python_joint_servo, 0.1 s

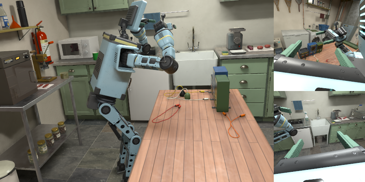R joints 100 58 -23 133 -89 62 17, 404 -156 516, 60 78 -18, 80 -57 19, 110. L joints 104 18 -14 136 -104 85 33, 330 46 566, 41 -91 -7, -91 -41 -9, 110. Torso joints 435. Base. Camera -361 -1921 682, 25 91 -32, 95 -29 -8
right.servo_j([1.738, 1.017, -0.408, 2.325, -1.561, 1.074, 0.291])
right.gripper.move(0.110)
left.servo_j([1.809, 0.321, -0.236, 2.367, -1.818, 1.485, 0.573])
left.gripper.move(0.110)
torso.move(0.435)
base.move(0.000, 0.000, 0.000)

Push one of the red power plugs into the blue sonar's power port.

right.servo_j([1.727, 1.056, -0.440, 2.330, -1.450, 1.011, 0.289])
